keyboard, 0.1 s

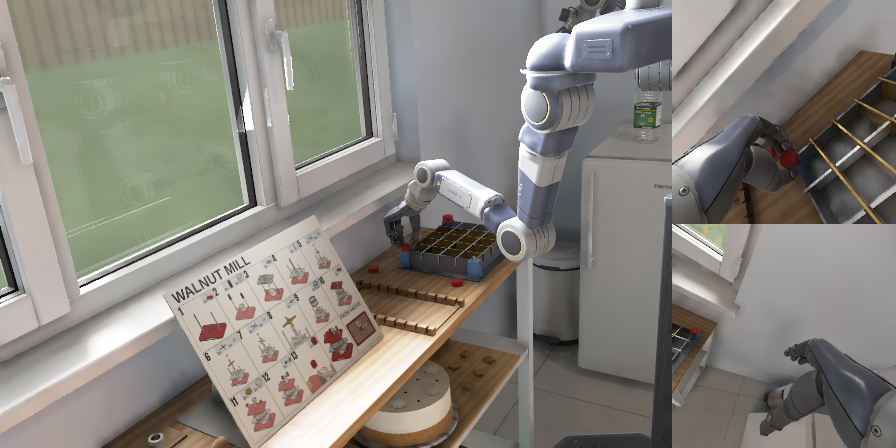R 580 284 1880, 0 100 0, -65 0 76, 96, tips 15 -12 123, 21 106 124, 4 106 125, -13 107 122, -28 104 102. L 118 639 1622, 0 100 0, 71 0 -70, 23, tips 15 -27 124, 24 -65 126, 6 -65 125, -10 -40 63, -21 -39 57. Base. Camera 706, -3 33 94, 99 10 0

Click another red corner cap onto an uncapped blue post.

L> r1 x15 little 0 -1 -1
